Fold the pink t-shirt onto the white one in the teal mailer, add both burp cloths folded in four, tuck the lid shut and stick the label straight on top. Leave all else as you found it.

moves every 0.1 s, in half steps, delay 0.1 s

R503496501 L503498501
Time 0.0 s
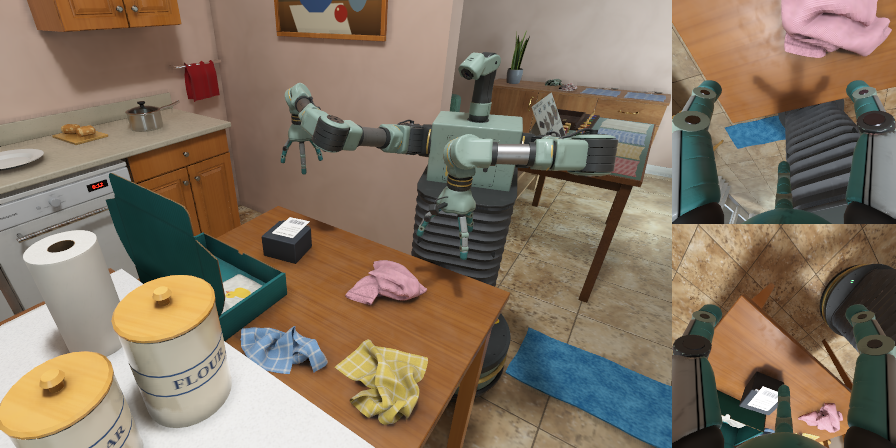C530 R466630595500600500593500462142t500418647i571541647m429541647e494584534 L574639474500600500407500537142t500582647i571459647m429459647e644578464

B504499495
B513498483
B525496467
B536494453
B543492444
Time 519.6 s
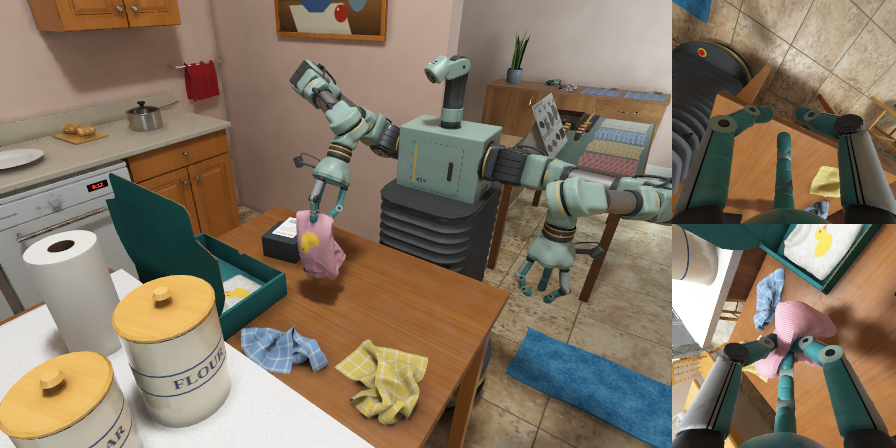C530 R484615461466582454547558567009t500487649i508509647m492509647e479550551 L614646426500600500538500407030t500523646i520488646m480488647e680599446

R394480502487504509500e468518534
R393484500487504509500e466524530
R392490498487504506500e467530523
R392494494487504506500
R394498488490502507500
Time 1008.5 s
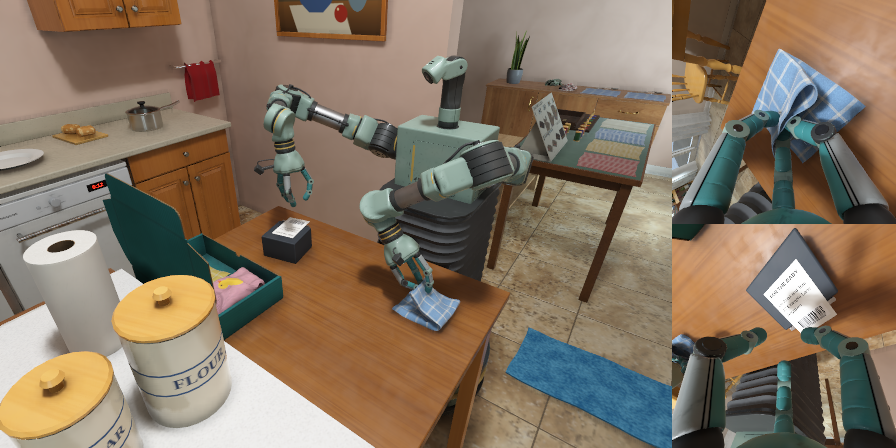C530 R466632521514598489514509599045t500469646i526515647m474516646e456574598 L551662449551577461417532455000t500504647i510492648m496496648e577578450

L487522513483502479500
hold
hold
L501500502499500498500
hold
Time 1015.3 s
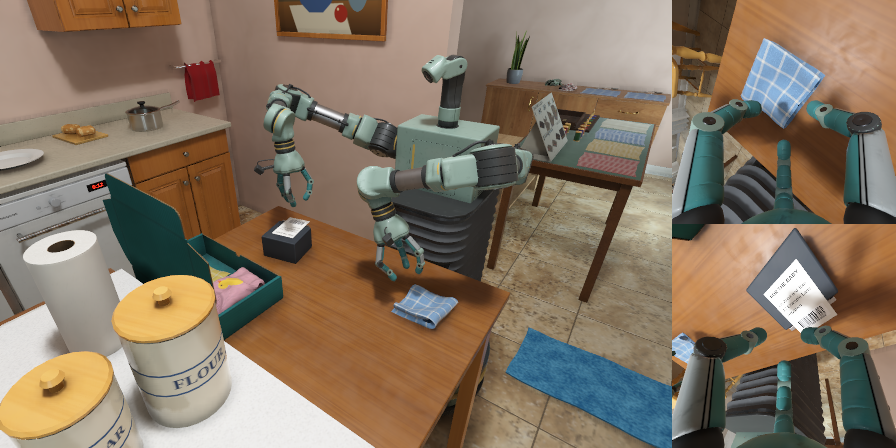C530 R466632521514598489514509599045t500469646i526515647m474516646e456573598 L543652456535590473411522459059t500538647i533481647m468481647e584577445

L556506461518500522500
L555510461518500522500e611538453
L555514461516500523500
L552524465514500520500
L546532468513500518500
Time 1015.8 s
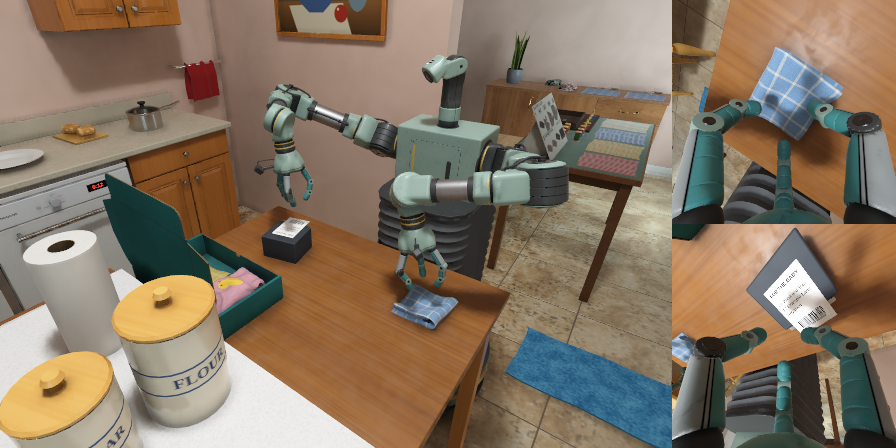C530 R466632521514598489514509599045t500469646i526515647m474516646e456574598 L553654448520597485409513461059t500538647i533481647m468481647e607583435

L538542474513500516500
L531548478512500514500
L521556485
L513558491
L508552498501500502500
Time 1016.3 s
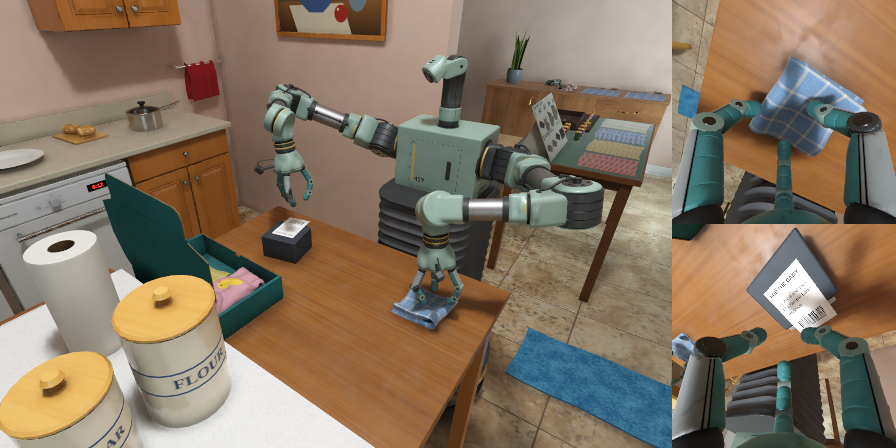C530 R466632521514598489514509599045t500469646i526515647m474516646e456574598 L560663442509599493408506462059t500538647i533481647m468481647e622593430

L504540500
L504524500
L503510501
hold
hold
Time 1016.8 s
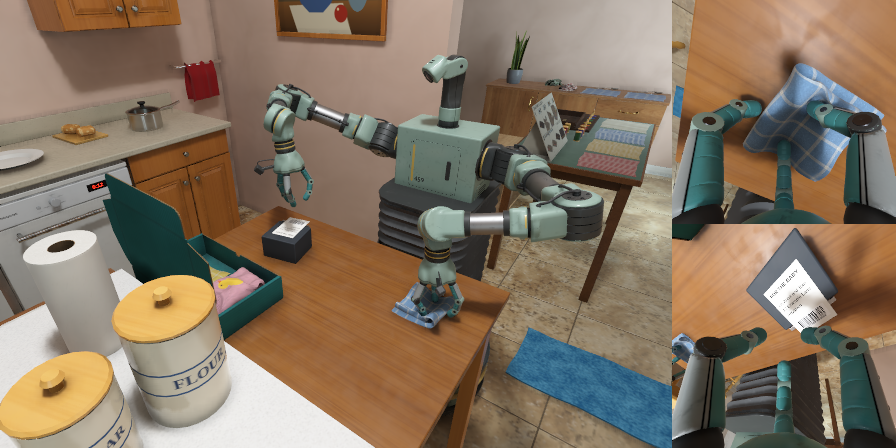C530 R466632521514598489514509599045t500469646i526515647m474516646e456574598 L561671442508599494408505462059t500538647i533481647m467481647e623598430

hold
L503504501
L503506501m499499500
hold
Lm499499500
hold
Lt500501500
Lm498499501
hold
L505504497t500501500
L513504494
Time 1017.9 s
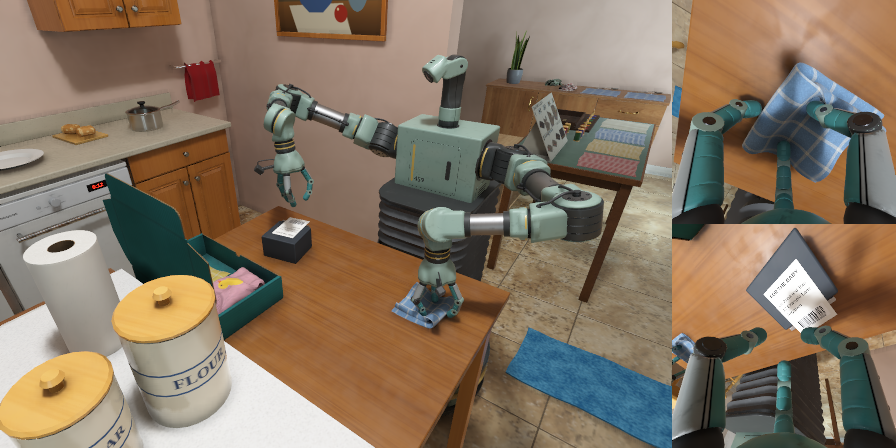C530 R466632521514598489514509599045t500469646i526515647m474516646e456574598 L560672442508600494408505462059t500538646i533481647m468481646e623598430

L522504487
L533504477t500501500m499499501
L541504470
L545504469
L545504469
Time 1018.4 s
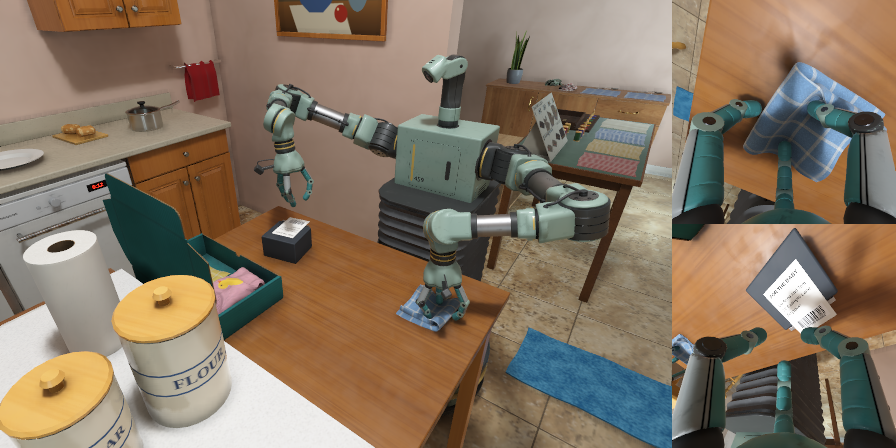C530 R466632521514598489514509599045t500469646i526515647m474516646e456574598 L564672439508600494408505462060t500538646i533481647m466482646e627598430

L546504468m500498501
L546504468m501498501
L546504468
L545504469
L545504469m501498501
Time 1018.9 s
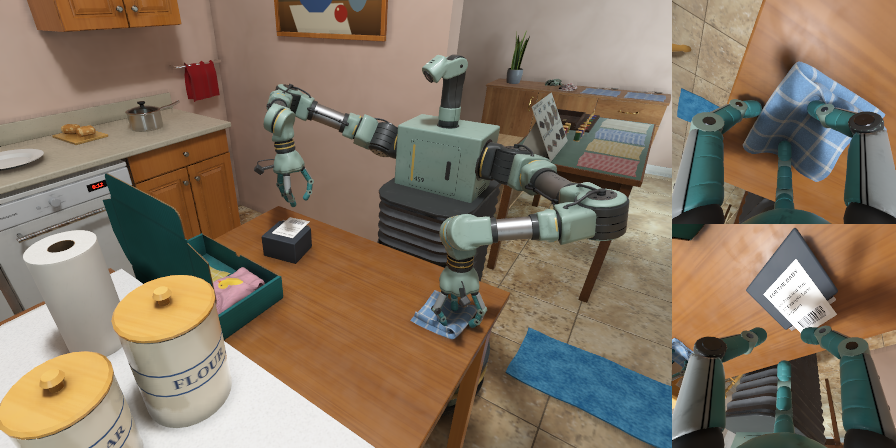C530 R466632521514598489514509599045t500469646i526515647m474516646e456574598 L572672433508600494408505462060t500539646i533481647m466482646e637598430

L545506469
L546506468t500500501
L546506468m500497502
L546506468t500499501
L543506470m500497501
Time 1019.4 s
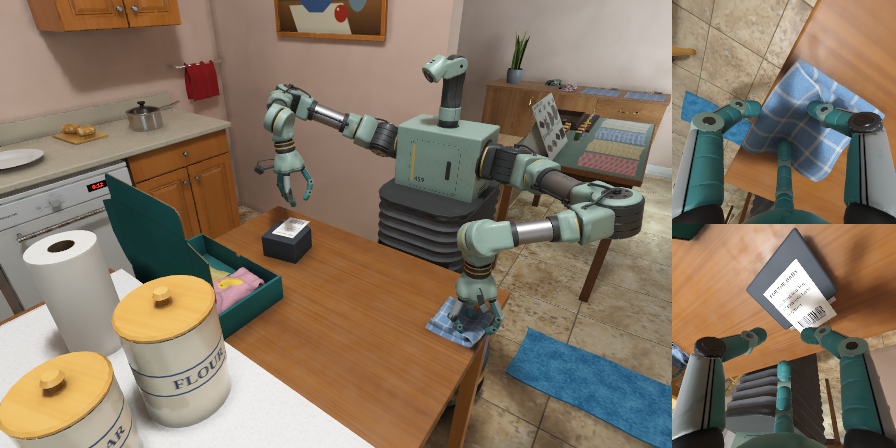C530 R466632521514598489514509599045t500469646i526515647m474516646e456574598 L581672426508600494408505462060t500538647i533481647m467481647e645598432

L537506475
L529506481
Lt500500499
hold
Lt500501500
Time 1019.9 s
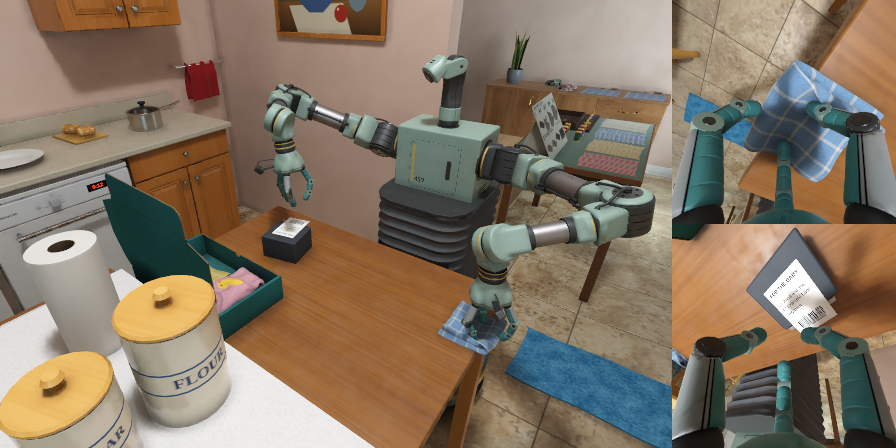C530 R466632521514598489514509599045t500469646i526515647m474516646e456574598 L586671422508600494408505462059t500537647i533481647m467481647e651598433

Lt500501500
Lm501498500
Lt500501500
hold
Lm500499501
hold
L504496500
L504482500
L504478500m499499501
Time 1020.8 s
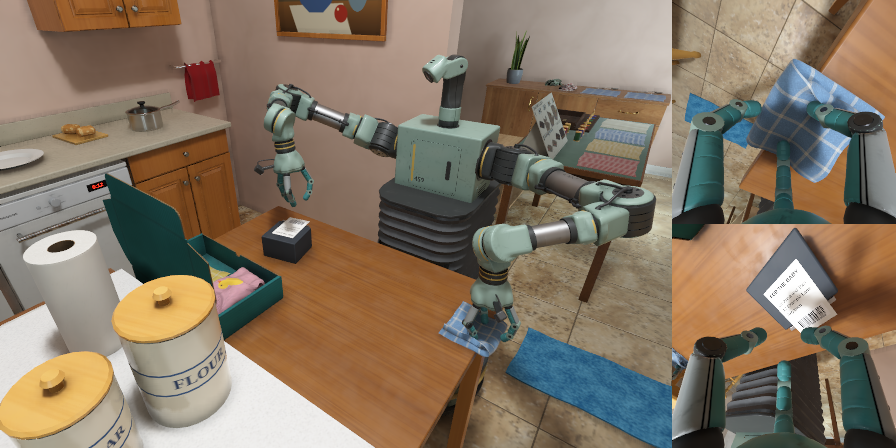C530 R466632521514598489514509599045t500469646i526515647m474516646e456574598 L587671421508600494408505462059t500538646i533481647m468480647e651598433

L503480501
Lm500501500
hold
L501496502m500501499
Lm500501499
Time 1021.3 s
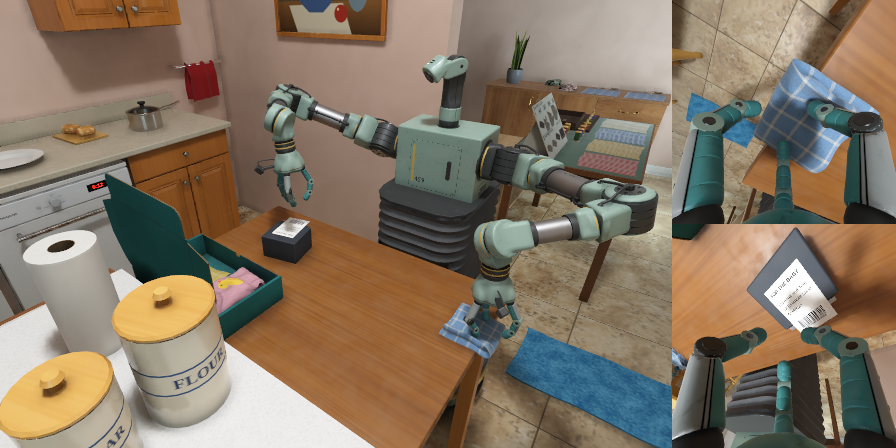C530 R466631521514598489514509599045t500469646i526515647m474516646e456574598 L587669421508599494408505462060t500538646i533481647m467481647e651596433

hold
hold
L499498503
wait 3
L501496502i501499500m499500500
L503488501503500505500t500509500i508495500m492495500
L506478499507500510500t500510500i509495500m491495500
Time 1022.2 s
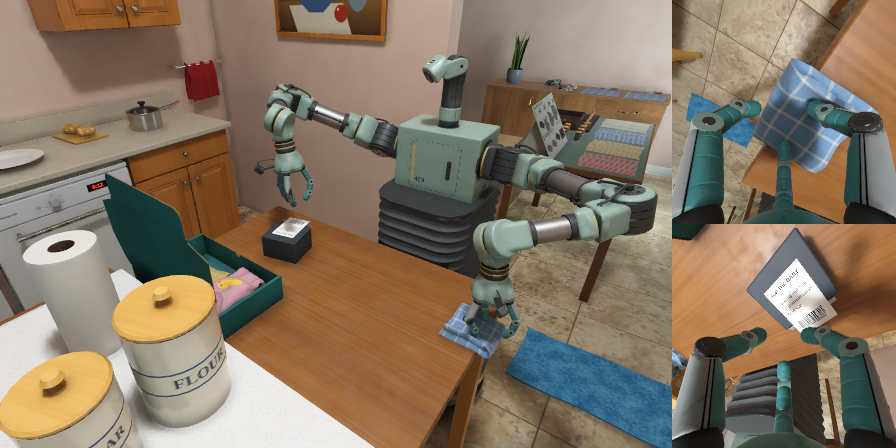C530 R466632521514598489514509599045t500469646i526515647m474516646e456574598 L587669421508599494408505462061t500538646i533481647m467481646e651596433

L511470495514500520500m493496500
L513468491520500526500
L517476489524500530500
L521486487525500532500
L522492487526500534500
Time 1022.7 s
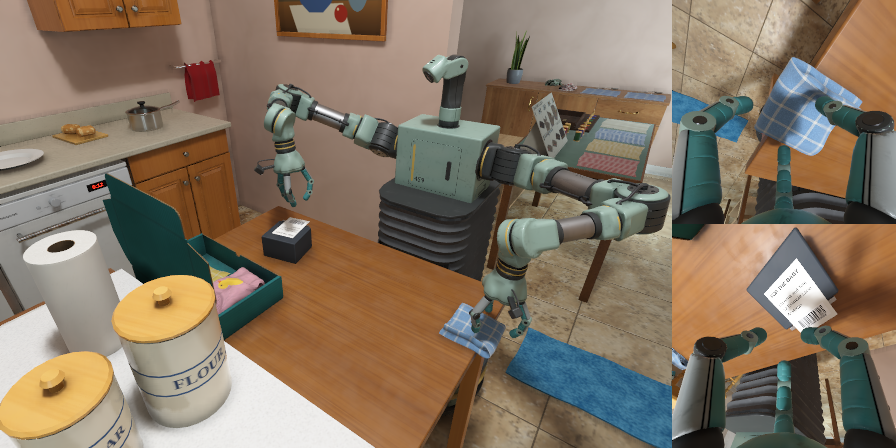C530 R466631521514598489514509599045t500469646i526515647m474516646e456574598 L589664420493600506408496462079t500548646i541476647m459476646e659598436

L521494485524500535500
L521496485526500534500
L521498487526500534500
L521500487526498534500
L519504488524498535500
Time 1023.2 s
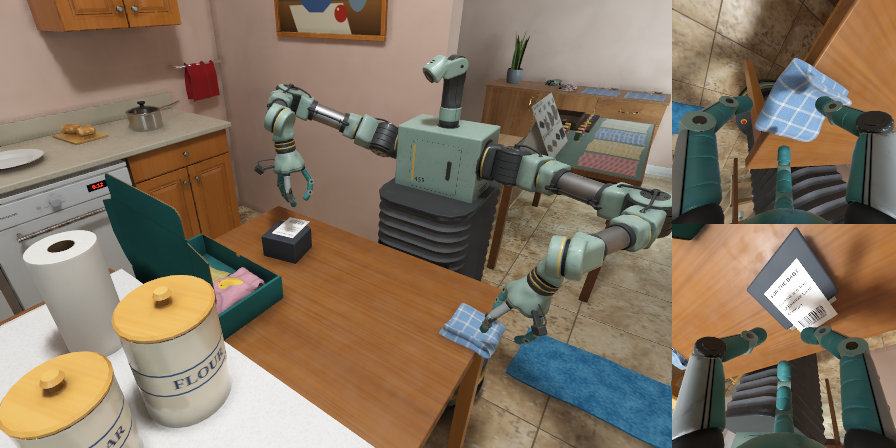C530 R466631521514598489514509599045t500469646i526515647m474516646e456574598 L592663418470592524410482460079t500548646i541476647m459476646e669603440

L518506487523498533500
L519510488523500533500
L517514489523500533500
L515518490526500534500
L512518492526500534500
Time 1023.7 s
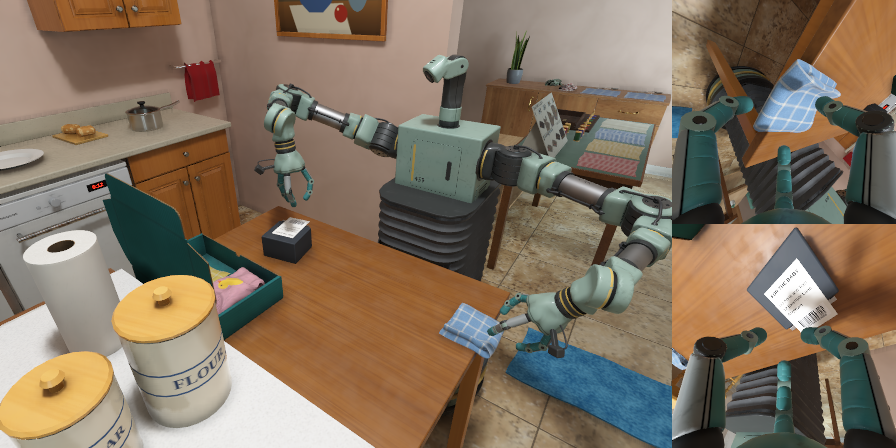C530 R466631521514598489514509599045t500469646i526515647m474516646e456574598 L595665415450578539416469455079t500548646i541476647m459476646e673608442

L509518496526500534500
L505518497524500535500
L503518501524500535500
L501518502523498533500
L499518503525498532500
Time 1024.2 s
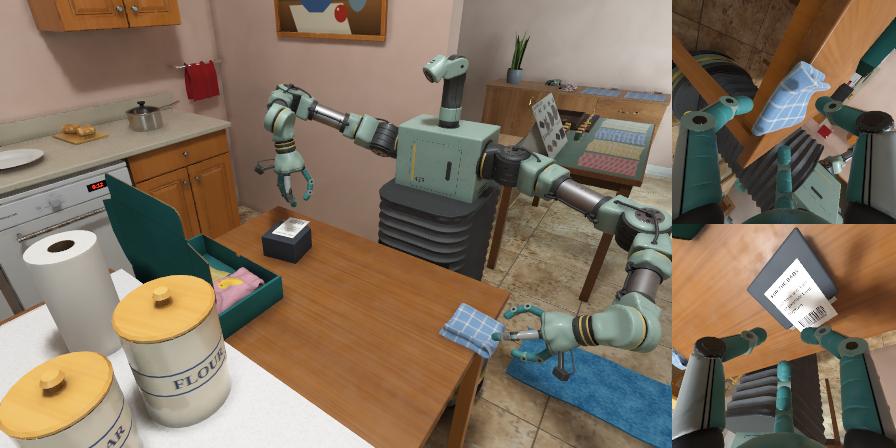C530 R466631521514598489514509599045t500469646i526515647m474516646e456574598 L596669414434555551425458449079t500548646i541476647m459476646e671614441

L497518504525498532500
L494520505526500534500
L489520510524500535500
L483518515523500533500e454552489
L473514522521500529500e462544496
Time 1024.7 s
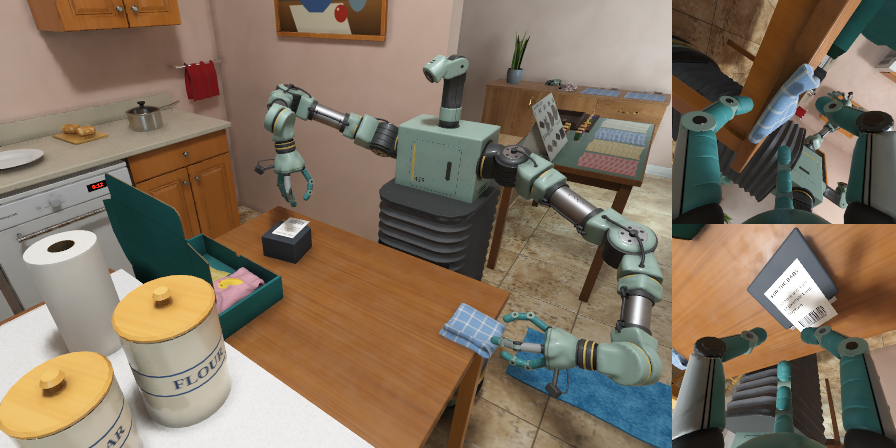C530 R466631521514598489514509599045t500469646i526515647m474516646e456574598 L595673415424528559436452440079t500548646i541476647m459476646e665624440

L465510529519500524500e470536499
L464504531
L469500527
L480498519
hold
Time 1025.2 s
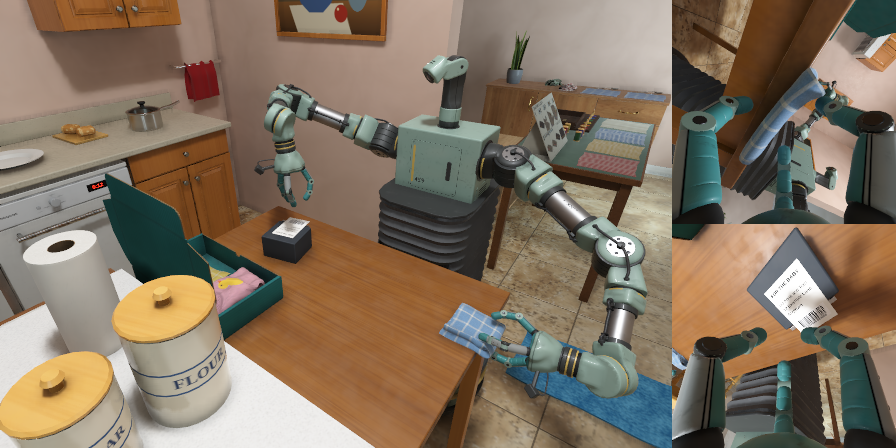C530 R466631521514598489514509599045t500469646i526515647m474516646e456574598 L588674420422512561442450435079t500548646i541476647m459476646e661630439

hold
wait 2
L503496501t500495500i496502500m504502500
L505494497
L509492496t500495500i496502500m504502500
L507490496t500495500i496503500m504502500
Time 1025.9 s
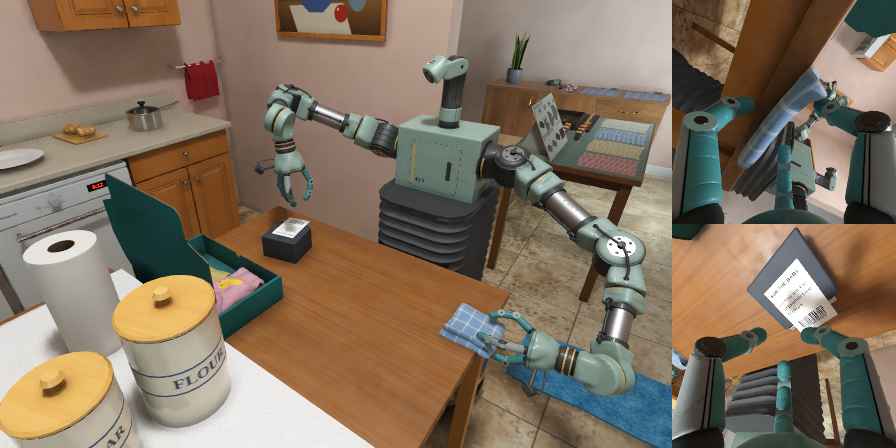C530 R466631521514598489514509599045t500469646i526515647m474516646e456574598 L588674421422512561442450435074t500545647i539477647m461478646e661630439

L506486499t500495500i495503500m504503500
L503484501t500495500m504503500
L503480501t500495500i495503500m504503500
L501478502t500495500i495503500m504502500
L501476502t500495500i495503500m504502500
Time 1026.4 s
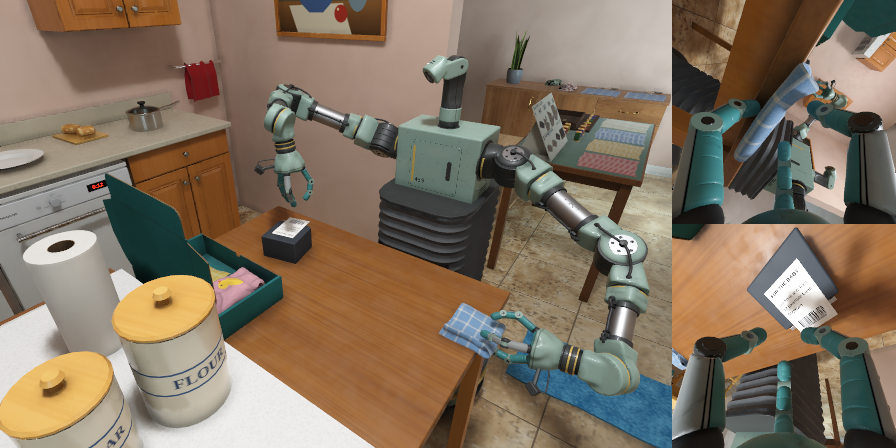C530 R466631521514598489514509599045t500469646i526515647m474516646e456574598 L589672420422512561442450435060t500537647i533481647m466481647e662629439

L501476502t500495500i495503500m504502500
L499476503t500495500i495503500m504502500
L499478503t500495500i495503500m504502500
L498482505t500495500i495503500m504502500
L496486506t500495500i495503500m504502500
